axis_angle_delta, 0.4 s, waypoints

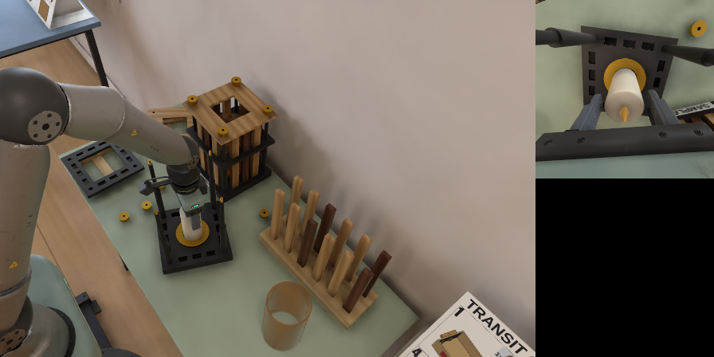R 456 96 122, 0 0 -100, 19 98 0, 66. Base. Camera 214 -436 985, 42 46 -78, 78 -62 6

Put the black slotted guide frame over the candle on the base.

position: 0.0 0.1 5.5
base: 0.0 0.0 0.0
